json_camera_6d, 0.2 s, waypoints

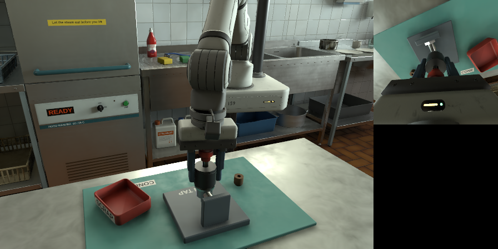R 39 106 584, -1 91 41, -99 4 -11, 46. Base. Camera 439, 1 -91 -40
{"arm": {"position": [0.039, 0.106, 0.584], "rotation": [0.112, 0.406, -0.907, -0.994, 0.035, -0.107], "gripper": 0.046}, "base": [0.000, 0.000, 0.000]}

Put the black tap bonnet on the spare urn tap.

{"arm": {"position": [0.039, 0.106, 0.585], "rotation": [0.114, 0.402, -0.909, -0.993, 0.044, -0.105], "gripper": 0.055}, "base": [0.000, 0.000, 0.000]}
